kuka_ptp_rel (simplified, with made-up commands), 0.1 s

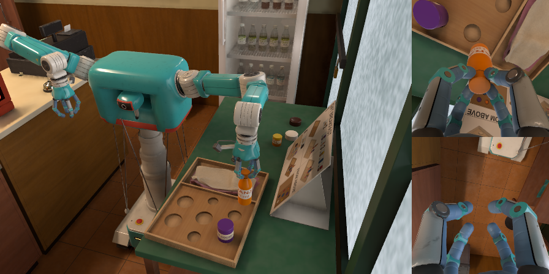R joints 129 66 -95 125 125 -78 21, 329 -165 221, 0 -1 -100, 54 84 -1, 32, tips 0 -22 123, 23 0 123, 0 23 123, -23 0 123. L joints 82 92 -71 69 -79 99 -114, 452 601 187, -1 0 -100, -37 -93 0, 21, tips 0 16 123, 18 0 123, 0 -19 123, -17 0 123. Torso joints 349. Base. Camera 1221 752 841, -78 -28 -55, -32 95 -3

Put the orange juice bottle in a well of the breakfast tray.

R: GRIP(32.4)
L: PTP_REL {A1 -0.33, A2 -1.93, A3 -0.16, A4 -0.92, A5 -0.41, A6 -0.86, A7 0.73}
L: GRIP(6.3)
